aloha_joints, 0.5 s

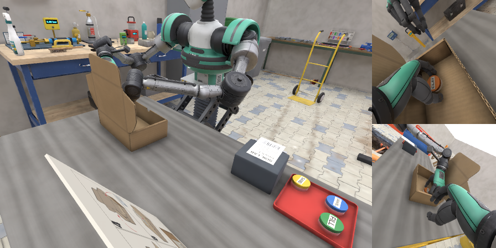R joints 39 39 -22 108 83 -73 -33, 499 -102 105, 10 28 -95, 34 89 30, 30, tips 15 24 124, 23 69 126, 6 69 125, -10 40 66, -21 39 59. L joints 69 30 -61 76 91 -72 -50, 551 52 19, -1 0 -100, -7 100 0, 60, tips 14 -9 124, 24 -84 125, 6 -84 125, -10 -41 64, -22 -39 57. Torso joints 238. Base. Camera 871 670 409, -64 -59 -49, -70 71 7
[1.200, 0.516, -1.061, 1.335, 1.581, -1.255, -0.866, 0.62, 0.014, -0.009, 0.124, 0.024, -0.084, 0.125, 0.006, -0.084, 0.125, -0.010, -0.041, 0.064, -0.022, -0.039, 0.057, 0.687, 0.674, -0.386, 1.881, 1.444, -1.276, -0.583, 0.31, 0.015, 0.024, 0.124, 0.023, 0.069, 0.126, 0.006, 0.069, 0.125, -0.010, 0.040, 0.066, -0.021, 0.039, 0.059, 0.238, 0.000, 0.000, 0.000]

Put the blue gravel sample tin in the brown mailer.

[1.262, 0.699, -0.995, 1.556, 1.620, -1.317, -0.661, 0.63, 0.015, -0.010, 0.124, 0.024, -0.084, 0.125, 0.006, -0.085, 0.125, -0.010, -0.041, 0.065, -0.022, -0.039, 0.060, 0.687, 0.673, -0.388, 1.883, 1.441, -1.276, -0.581, 0.31, 0.015, 0.025, 0.124, 0.023, 0.069, 0.126, 0.006, 0.069, 0.125, -0.010, 0.040, 0.066, -0.021, 0.040, 0.059, 0.238, 0.000, 0.000, 0.000]
